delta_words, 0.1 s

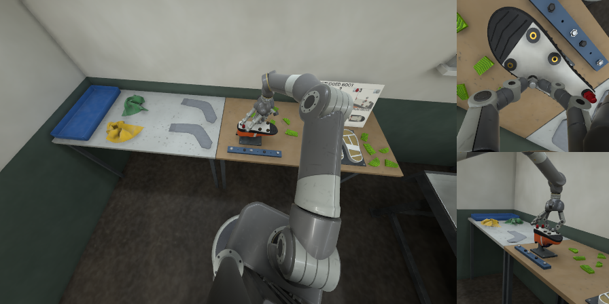R 206 757 669, 0 100 0, -86 0 -52, 16, tips 0 -20 175, 30 126 155, 0 19 177, -30 126 155. Camera 934, 0 87 50, 100 0 0

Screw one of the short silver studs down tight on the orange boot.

R right 0 tipaway 0 close 16t500520494m500486495r500500500
